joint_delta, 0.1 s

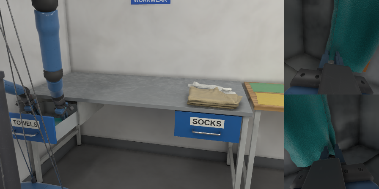R joints -32 10 50 -14 -38 -49, 467 -14 631, 40 7 -92, 92 0 40, 22. L joints 0 -1 63 7 -39 -96, 464 201 631, 40 -7 -92, -92 1 -40, 22. Torso joints 716. Base. Camera -1001 -946 1319, 92 24 -30, 25 -97 0

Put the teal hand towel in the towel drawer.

R496478550502474497503 L500482540498485503503 B500500500
